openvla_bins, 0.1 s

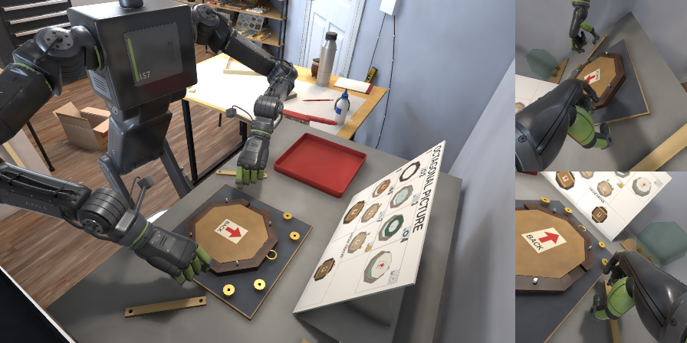R -149 211 649, 10 73 68, 97 9 -24, 26, tips 16 19 107, 16 75 108, 6 44 74, -10 41 66, -21 39 59. L -35 34 868, -9 83 55, 29 -50 81, 26, tips 16 -18 106, 16 -76 108, 6 -44 74, -10 -40 66, -22 -39 60. Base. Camera 632, 4 -77 -64

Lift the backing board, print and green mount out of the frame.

132 124 132 127 110 109 69 128 128 128 128 128 128 128 128 128 128 128 128 128 128 128 129 134 120 124 132 133 71 128 128 128 128 128 128 128 128 128 128 128 128 128 128 128 128 128 128
